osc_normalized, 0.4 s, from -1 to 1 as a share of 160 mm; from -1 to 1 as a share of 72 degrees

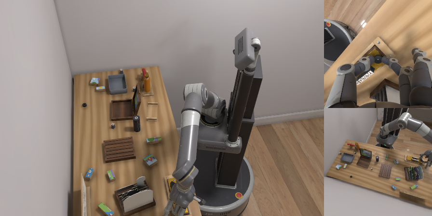R 177 629 50, 0 0 -100, 48 88 0, 18, tips 0 -22 175, 30 99 175, 0 20 178, -30 97 176. Base. Camera 175 1389 1433, 9 -70 -71, -99 -14 1

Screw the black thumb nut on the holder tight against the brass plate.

[0.001, -0.002, 0.001, 0.002, 0.000, -0.002, 0.72, 0.000, -0.114, 0.043, 0.000, 0.000, 0.000, 0.000, 0.184, 0.083, 0.000, 0.000, 0.000, 0.000, 0.000, 0.000]
